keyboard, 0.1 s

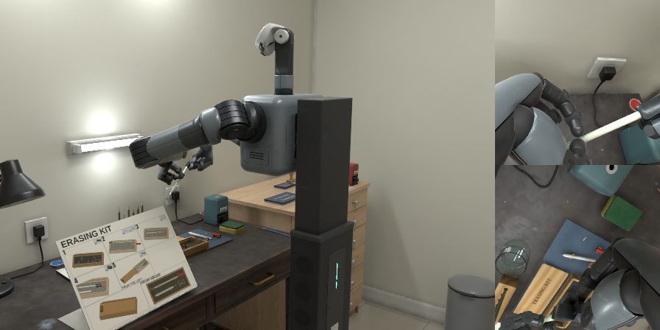R -238 406 2068, -58 41 -71, 46 88 13, 0, tips 13 43 122, 23 47 124, 6 44 65, -13 42 58. L -286 446 2013, 62 66 42, 76 -38 -53, 0, tips 18 -34 108, 24 -52 109, 6 -45 63, -14 -43 56. Base. Camera 696, 0 19 98, 100 0 0

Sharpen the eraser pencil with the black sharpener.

R> thumb 0 -2 1 index 0 1 1
